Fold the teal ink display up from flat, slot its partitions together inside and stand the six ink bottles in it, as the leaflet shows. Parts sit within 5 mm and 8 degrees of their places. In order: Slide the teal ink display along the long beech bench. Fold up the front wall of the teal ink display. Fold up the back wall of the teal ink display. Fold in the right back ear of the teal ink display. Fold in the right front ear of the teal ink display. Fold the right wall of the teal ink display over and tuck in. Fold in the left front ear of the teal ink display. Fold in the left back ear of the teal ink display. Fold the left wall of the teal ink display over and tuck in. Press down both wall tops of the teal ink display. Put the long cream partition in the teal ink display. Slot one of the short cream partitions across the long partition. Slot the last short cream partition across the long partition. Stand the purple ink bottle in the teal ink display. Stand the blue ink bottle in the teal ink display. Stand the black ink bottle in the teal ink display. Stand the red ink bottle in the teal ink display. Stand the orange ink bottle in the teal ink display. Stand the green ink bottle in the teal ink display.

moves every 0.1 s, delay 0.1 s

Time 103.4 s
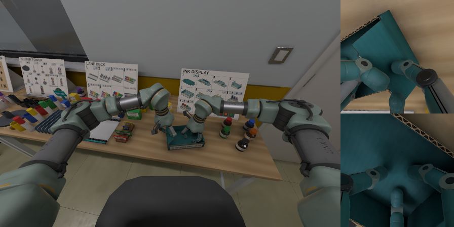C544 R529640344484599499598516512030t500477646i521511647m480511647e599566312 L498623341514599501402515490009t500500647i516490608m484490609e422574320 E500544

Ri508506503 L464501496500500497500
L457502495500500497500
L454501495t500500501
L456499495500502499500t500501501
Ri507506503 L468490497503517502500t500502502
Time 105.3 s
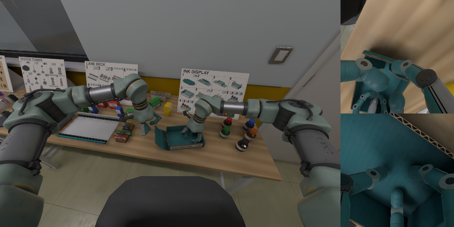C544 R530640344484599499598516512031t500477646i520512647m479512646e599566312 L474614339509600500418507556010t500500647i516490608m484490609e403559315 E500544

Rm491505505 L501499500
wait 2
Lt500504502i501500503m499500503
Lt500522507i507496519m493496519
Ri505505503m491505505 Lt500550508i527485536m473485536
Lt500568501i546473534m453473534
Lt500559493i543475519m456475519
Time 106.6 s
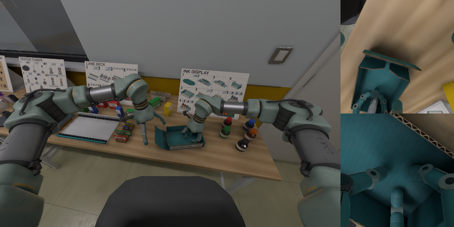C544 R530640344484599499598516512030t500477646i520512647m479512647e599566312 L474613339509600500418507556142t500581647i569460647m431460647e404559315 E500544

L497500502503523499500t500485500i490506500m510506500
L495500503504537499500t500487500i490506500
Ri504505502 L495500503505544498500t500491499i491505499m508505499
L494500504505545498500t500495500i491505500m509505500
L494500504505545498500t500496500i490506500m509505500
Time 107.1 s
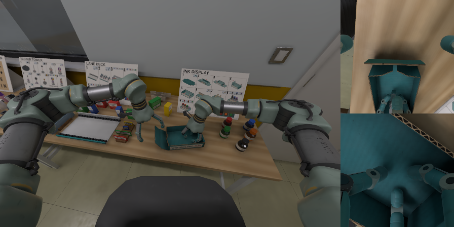C544 R530640344484599499598516512031t500477646i521512647m480512646e599566312 L473614340511599501446505584119t500567647i558466647m441466647e402557314 E500544

L494500504506545499500t500495500i490506500m510505500
Ri503505503m492506505 L495499504506545498500t500494500i490506500m509505500
L495499504507545498500t500492500i490506500m509506500
L495500504507545498500t500492500i490506500m509506500
L495501504508545499500t500492500i490506500m510506500
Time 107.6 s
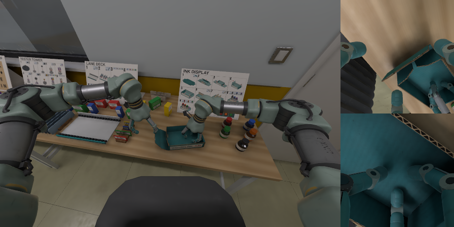C544 R530640344484599498598516512031t500477646i521512647m480512647e599566312 L471614342515599501515497599092t500558647i544475647m455474647e398554312 E500544

L494501504508545499500t500492500i490506500m510506500
L494501504508544498500t500492500i489506500m511506500
L494503504508544498500t500489500i489506500m511506500
Ri503505502 L495504504509544497500t500488500i489506500m511506500
L494506503510545497500t500488500i495503500m511506500
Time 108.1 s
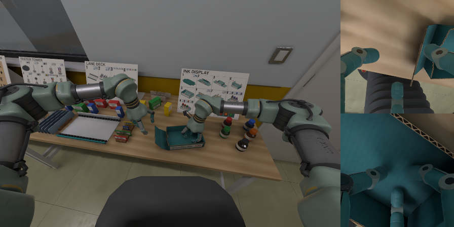C544 R530640344484599499598516512031t500477646i520512647m479512647e599566312 L468615344518598502576484563060t500545647i529484647m469482647e395552310 E500544

Rm493505504 L494510503509539495500t500488500i495503500m505503500
Ri503504502 L495516502508529494500t500488500i497502500m504503500
L496521501505517493500t500499500i497502499m503502499
L498522500503508493500t500497498i492504497m508505497
L498522500501502492500t500497500i499500500m501501500
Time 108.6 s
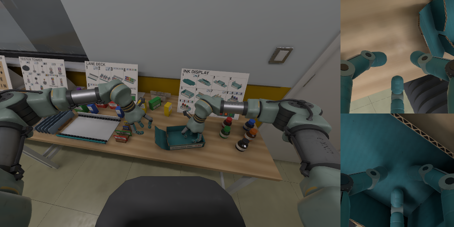C544 R530640344484599499598516512031t500477646i520512647m479512647e599566312 L466621345527596503595472511035t500528647i521488647m479488647e391556307 E500544

Ri502504501 L499522500501500492500t500494499i496502499m504502499
L498522500501499492500t500493499i495503498m506503498
L498522500501500493500t500498501i502499501m498498501
Rm493505504 L498518500501500494500
L500511500t500501501
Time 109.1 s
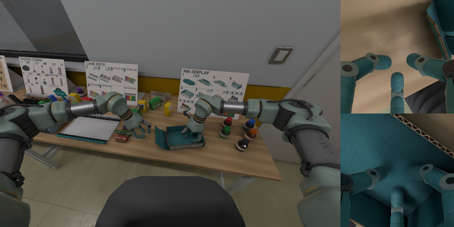C544 R530640344484599498598516512031t500477646i521512647m480512647e599566312 L465631345539592504592461509021t500522645i515491645m486492645e386565302 E500544

Lm497499500
L501500500
hold
Ri501504502
L507498500500500498500
L521494502500500494500
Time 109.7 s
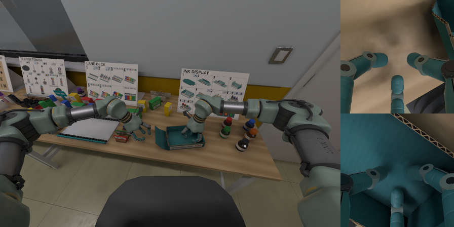C544 R530640344484599498598516512031t500477646i521512647m480512646e599566312 L465634345542591504590458509030t500523647i519489647m480489646e385568301 E500544

Ri501503502m494505504 L535491503501500492500e514505511
L541489504501500491500e517505513
L541490504501500492500
L537494504501500492500
L533497503501500493500
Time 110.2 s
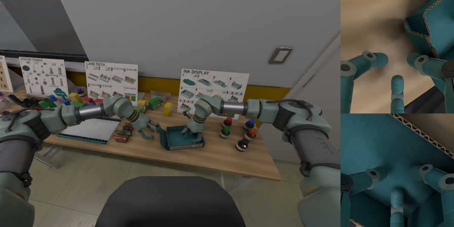C544 R530640344484599499598516512031t500477646i520512647m479512647e599566312 L479631346552585505585448508030t500523646i519489647m480489646e391570305 E500544

Ri501503501 L527499502
L521499502
L516501502
Rm495505504 L512503501500500501500
L511506501499500504500t500506503
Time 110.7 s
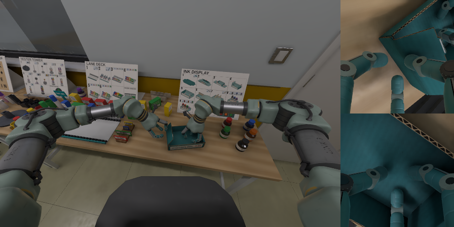C544 R530640344484599499598516512031t500477646i521512647m480512646e599566312 L491630348557582506582443508027t500518644i519489647m480489646e397573309 E500544

Ri500503501 L509508501499500508500t500509504
L509508501498500513500t500510505
Ri499502501m494504504 L507507500498500516500t500511505
L505506500498500520500t500507503
Rm495504504 L503505500498500522500
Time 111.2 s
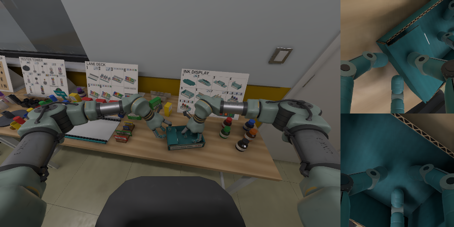C544 R530640344484599498598516512031t500477646i521512647m480512646e599566312 L494632348546589504588454508031t500525648i519489647m480489646e405569315 E500544

L503505500498500523500t500501501
L503506500498500522500t500499500
L504508500498499520500t500498499
L504510501498499517500t500497499
L504513501498500515500t500496499
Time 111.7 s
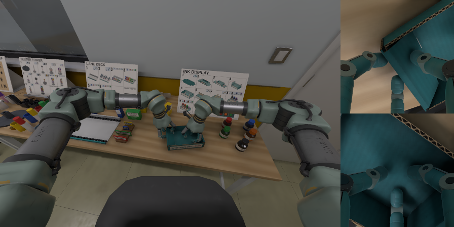C544 R529640344484599498598517512030t500477646i521511646m480511646e599566312 L495634348515599502598485509033t500528648i519489647m480489646e422559322 E500544

Ri499503501 L503514500499500511500t500496499
Rm495506504
Lt500496498
Ri498504501 L499501500500500501500
Lt500497499i501502500
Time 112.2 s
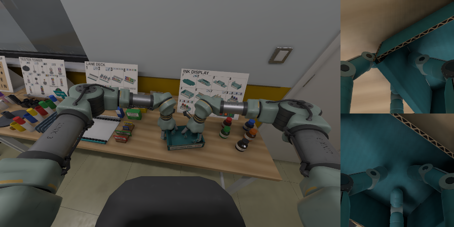C544 R529640344483599498598517512030t500477646i521511646m480511646e599566312 L496639348501600500600499510032t500524647i519487647m480487646e433558324 E500544

Lt500497499
Lt500498499m502503500
Lt500499500i500501500m508506500
L498499500t500488495i485510492m514509493
Rm496506504 Lt500475487i471518480m527517481
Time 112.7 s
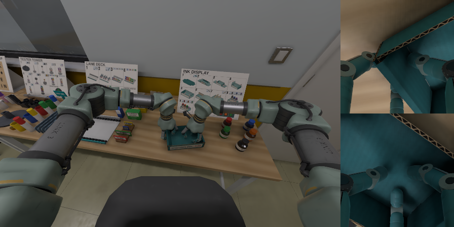C544 R529640344483599499598517512030t500477646i520511647m480511646e599566312 L496639348500600500600500510030t500524647i519488647m482489647e433558324 E500544

Lt500466479i463523468m534522469
Rm496507504 Lt500466478i473521476m525520476
Ri497504501 L500497500t500466479i480521481m520520480
L501496500t500477486i476518478m524517478
hold
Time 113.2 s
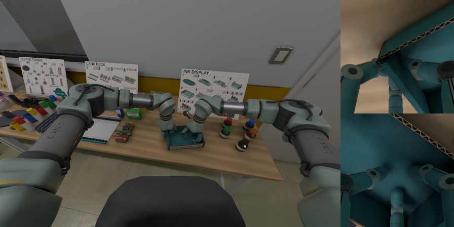C544 R530640344484599498598516512031t500477646i520512647m479512647e599566312 L495639348500600500600500510004t500513642i504494640m494494641e433558324 E500544

Li476518477m524517477
Ri498504501 Lt500475484i475518476m525518476
Rm497506504
hold
Ri498503501
hold
Rm497506504
R501512496
R500501497
R499486498499503501500m497506504 Lm526518475
R498474497499513502500 L500497499
R498466495500525503500i501498499m499501500
R499471491499537504500m502496497
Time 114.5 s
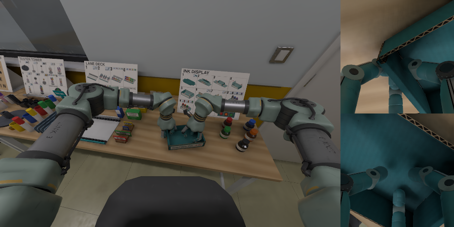C545 R529636343483598498598517506034t500477646i518515648m477517650e600564310 L495638347500600500600500510003t500513643i504494641m494494641e433557323 E500544

R500479489498544504500i502497499m503495496 L499498498
R500487489497547505500e512512491
R500490490497547506500e510516491
R500492491497547508500
R500492490497547509500
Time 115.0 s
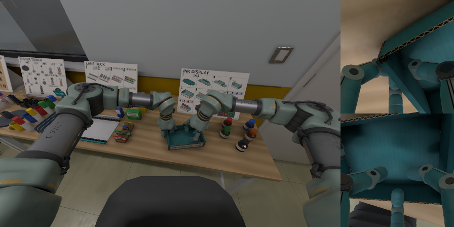C545 R529626339478597509579523444030t500477646i520511647m480512647e606565306 L495638347500600500600500510003t500513643i504494641m494494641e432557323 E500544

R500494489496547510500
R500494489495547511500
R500494490495547513500
R500494490495546514500
R500494490494546515500
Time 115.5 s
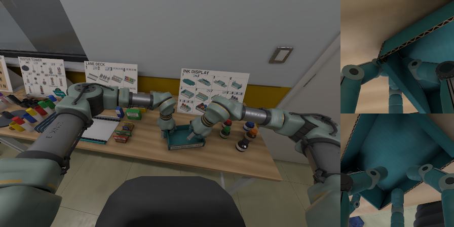C545 R529624336474594522514526405030t500477646i520511647m480512646e611573301 L495638347500600500600500510003t500513643i504494641m494494641e432557323 E500544

R499494490494543515500
R499495493495530511500
R499497496498515505500
hold
hold
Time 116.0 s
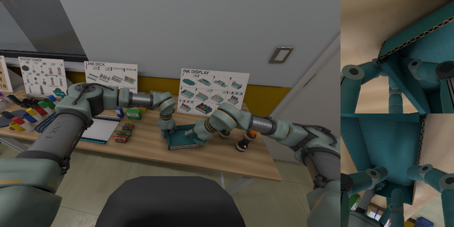C545 R529622333471591531457516411030t500477646i520511647m480512646e613581297 L495638347500600500600500510003t500513643i504494641m494494641e432557323 E500544

R499499499
hold
Rt500508501i499500502m500499502
Rt500524500i501503506m497501506
Rt500543492i494501507m504497507
Rt500546484i492500506m506496506
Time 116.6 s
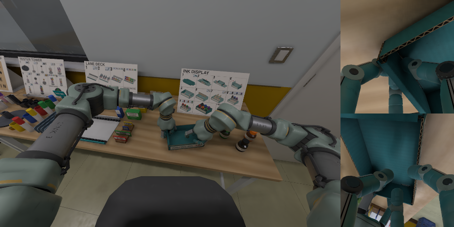C545 R529622333471591531456516412023t500492648i521513651m478513651e613581297 L495638347500600500600500510003t500513643i504494641m494494641e432557323 E500544

Rt500533484
Lm525518475
Rm502499500 Li476519475m524518475
Rt500498501i497498498m502499498 Li477519475
Rt500488508i496496487m504498487 Lm523518475
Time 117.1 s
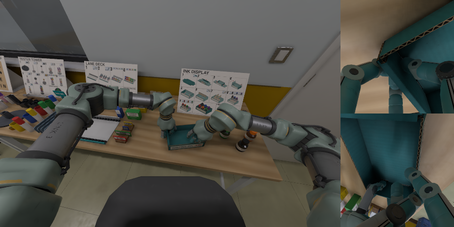C545 R529622333471591531456516412029t500533631i513512655m485509655e613581297 L495638347500600500600500510003t500513643i504494641m494494641e432557323 E500544

Rt500479512i499495469m502499469 Li478518475
Rt500474512i506499460m496502460 Li479518476m522518476
Rt500478510i510503467m495503468 Lm521518476
Rt500482509m497504483 Li480518476
Rt500491504m498503492 Lm520518476
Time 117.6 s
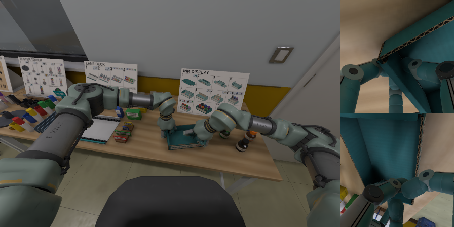C545 R529622333471591531456516412009t500505645i515508613m486507613e613581297 L495638347500600500600500510003t500513643i504494640m494494641e432557323 E500544

Ri501501497m497502497 Li481518476m519518476
Rt500498500m498501497 Li482518477m519518477
R498499499 Li482518479m519517479
R479497497 Lt500481489i486515486m515514486
R455495494 Lt500486493i491511492m510510492
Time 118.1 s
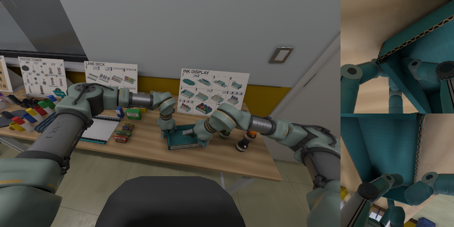C545 R529622333471591531456516412009t500500646i516509608m483509608e613581297 L495638347500600500600500510004t500513643i504493639m494494640e432557323 E500544

R436495492 Lt500490496i494509496m506508496
R433498492 Lt500492497i496507498m504507498
R445507493500500499500e448503526 Lt500493497i497506498m503506498
R462517495e465503515 Lt500494497i498506498m503505498
R480520497e483504506 Lt500495497i498505498m502504498
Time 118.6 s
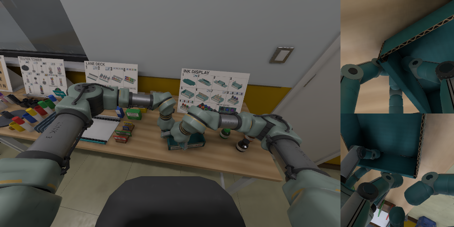C545 R503623330472591531456517412009t500500646i516509608m483509608e590582311 L496638347500600500600500510005t500514644i505493641m493494642e433558323 E500544

R492516498e495505501 Lt500495498i498505499
R499510498e500507498 L500499499t500495498i498504499m502504499
R500508498e502507497 L500500499
R500510498 L500501499i497504498
R500513497t500499501 L500501499t500494498
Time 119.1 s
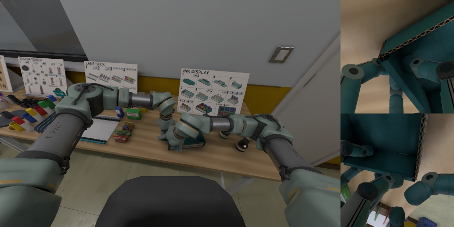C545 R499628330471590532456517412010t500501646i516509608m483509608e585583313 L495638347500600500600500510006t500515645i506494642m493494642e432558323 E500544

R501514497 L500501499
L500501499
Li496505498
Rt500497503
hold
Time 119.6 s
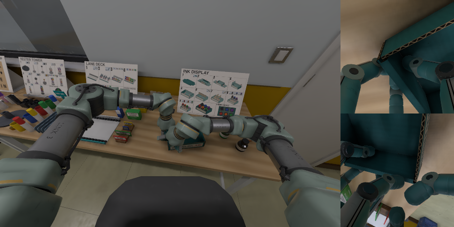C544 R499629331471590533456518412010t500502645i516509608m483509608e586584313 L495639348500600500600500510006t500515646i505494642m493494642e432558324 E500544

R500511496t500496504 Lt500495499i496504498
R502503496t500495504 Lt500498499i499502499m501501499
R505493496 L500499499t500501500i501500500m500499500
R511482500498498498500t500495504 Lt500502499i502499500m498499500
R517472504498496497500t500498501 L500497499t500503500i503498500m497499500
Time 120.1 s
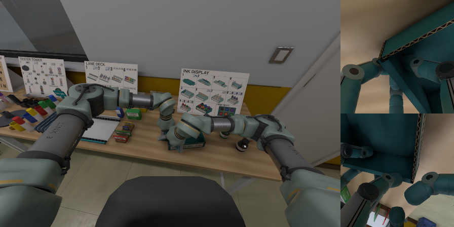C545 R501628330472591531456517412010t500498648i516509608m483509608e586583313 L495639347500600500600500510008t500517646i506493642m492493643e433558324 E500544

R533475510496490491500t500502499 L500485498t500504500i504498500m496498500
R549485517494484486500t500503498 L502470498m498499500
R560493523492479483500t500502498 L504463496i506498502m496498502
R563496524490478483500 L507466492t500502500i508498503m494498503
R563497524489477483500 L510479485i507498503m494498503
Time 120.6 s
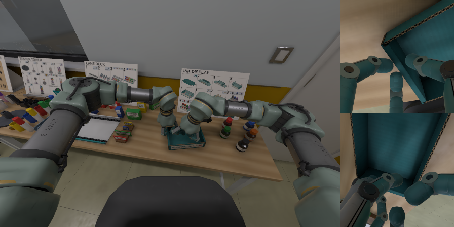C545 R521621337483597518480514403009t500500647i516509608m483509608e597570311 L496629347500600500600500510018t500521646i511491643m487491643e432552323 E500544

R561498523488477484500 L512491481t500502501i506498502m495498502
R548507518490482488500 L509499483
R530517511494489493500 Li503499501m498499501
R513518504497495496500 Lm498499501
hold
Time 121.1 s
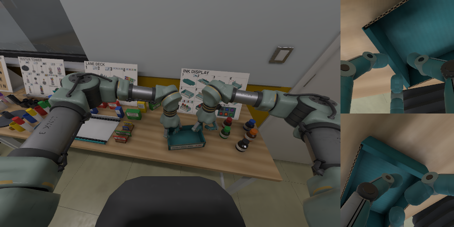C545 R543624345499600500509500400009t500500647i516509608m483509608e604559308 L500626341500600500600500510029t500523647i519489646m481489646e434549323 E500544

R499501499500499499500
hold
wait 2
L500499499
R500500500 L500500499
R501503501 L501503499
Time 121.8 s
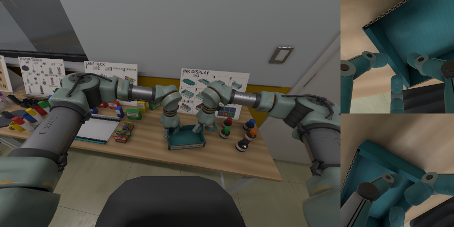C545 R544626345500600500510500401009t500500647i516509608m483509608e604560308 L500626341500600500600500510030t500523647i519489646m480488647e434549323 E500544

R501506501 L500505500
R501508501 L500507500
R500508501 L500507499
R499509501 L500507499
R499511500 L499509499
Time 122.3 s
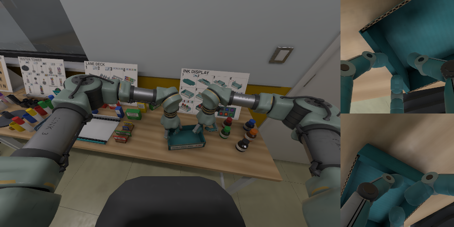C545 R545628346500600500510500401010t500501646i516509608m483509608e604562308 L501628341500600500600500510030t500523647i519489646m481488647e435551324 E500544

R500514500 L499511499
R500515499 L499513499m499500501
Li500499502m498500502
Rt500492506
Rt500491507
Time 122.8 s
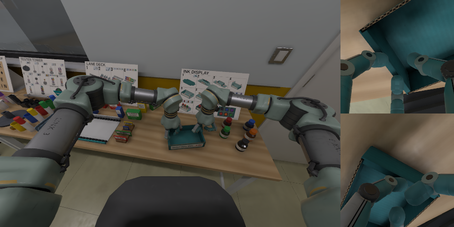C544 R544630349500600501510501401013t500507641i516509608m483509608e603563310 L501629342500600501600500510029t500523647i520490645m481489645e436552325 E500544

R501512495499500500500t500489508 L499512499499500499500i501498503m498499503
Rt500488508
Rt500486509
R501506495t500485510 L500507499i502497503
R501491494t500484510 L499493499m498498503
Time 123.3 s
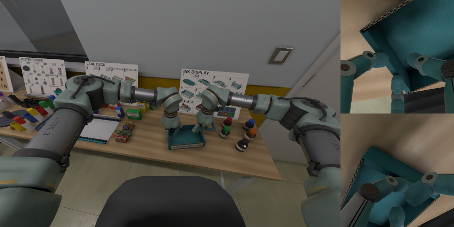C544 R544630349500600501510501401013t500507642i516509608m483509608e603563310 L501629343500600500599500510029t500523647i519490646m480489646e436551325 E500544

R501475494t500484510 L499477499
R501461496t500484508 L499462499i503498502
R499458495t500499501 L500459497i500501499m501501499
R499472494t500507496 L499474496
Rt500509495 L499489497i499501498
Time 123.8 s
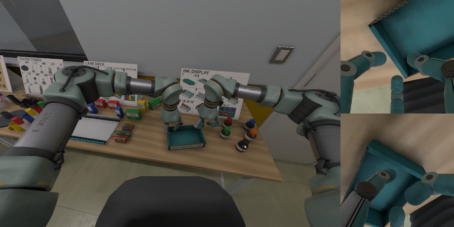C545 R545617346500600500510500401015t500491652i516509608m483509608e604556308 L501617341500600500599500510032t500523647i521488648m479488648e434544323 E500544

Rt500507496
R499499500
Lm500500499
hold
hold
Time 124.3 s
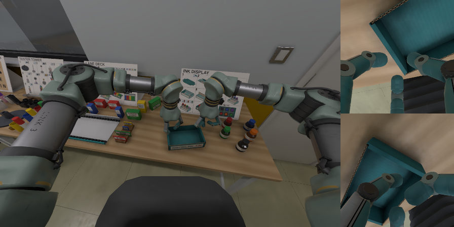C545 R545616345500600500510500401009t500500647i516509608m483509608e604554308 L501616341500600500599500510030t500523647i520488646m480488647e434542322 E500544

L498498497
L498498497
hold
hold
hold
R499499499t500493503i502501507m499501507
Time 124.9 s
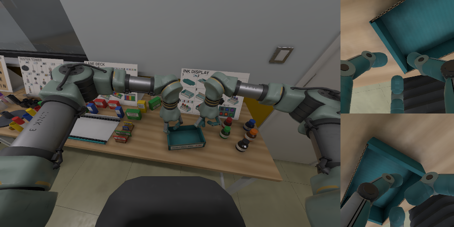C545 R545616345500600500510500401009t500500647i516509608m483509608e604554308 L500616341500600500599500510031t500523647i520488646m480488646e434542323 E500544

Rt500471508i512507526m489507526
Rt500447507i534520538m467520538
Rt500432498i549528530m452528530
Rt500450494i542525513m458524513
Rt500469491m475514500
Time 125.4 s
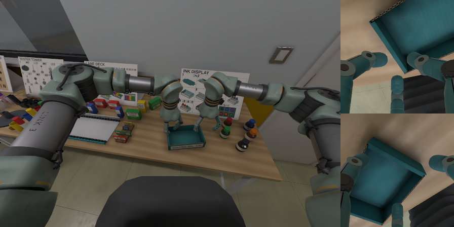C545 R545616345500600500510500401110t500438653i555532648m445532648e604554308 L500616341500600500599500510031t500523647i520488646m480488646e434542323 E500544

Ri509506498
hold
hold
R501496498500499500500t500501500i500499500m501500500 L498496498500498500500t500501500i501500500
R511483497500494500500t500514500i492495500m508495500 L491484496500487500500
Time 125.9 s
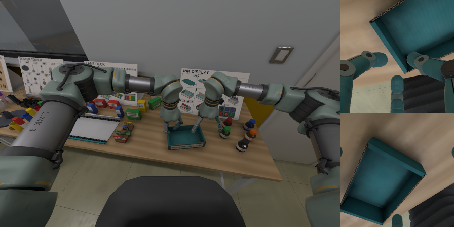C545 R545616345500600500510500401142t500418646i570541647m430541647e604554308 L500616341500600500599500510031t500523647i520488646m480488646e434542323 E500544

R525470495500487500500i490493500m510494500 L482473493500473500500
R545472492500477500500t500511500i490494500m510494500 L475474490500460500500
R555484489500472499500t500506500i491495500m509495500 L471484489500454500500
R542495492500478499500t500504500i490495500m510495500 L470494489500451500500
R520498496t500505500i490495500m510495500 L469498489500450500500
